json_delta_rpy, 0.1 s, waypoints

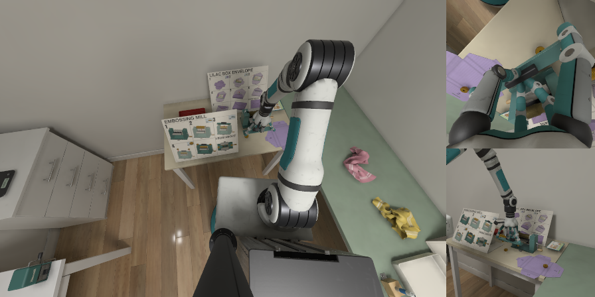R 555 -3 123, -1 0 -100, 97 25 -1, 9, tips 0 -13 146, 90 -29 145, 6 11 145, -7 11 146, -95 -31 143. Base. Camera 6 191 921, 44 3 -90, 6 -100 0

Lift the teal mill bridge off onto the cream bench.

{"arm": {"position": {"x": -50.5, "y": 7.0, "z": -40.0}, "rotation": {"roll": 0.2, "pitch": -0.2, "yaw": 0.8}, "thumb": {"thumb_x": 0.0, "thumb_y": 26.4, "thumb_z": -19.5}, "index": {"index_x": -0.2, "index_y": 0.1, "index_z": 0.1}, "middle": {"middle_x": -9.0, "middle_y": -21.8, "middle_z": -15.1}, "ring": {"ring_x": 9.0, "ring_y": -24.0, "ring_z": -16.0}, "little": {"little_x": -4.6, "little_y": -1.5, "little_z": -3.7}}}
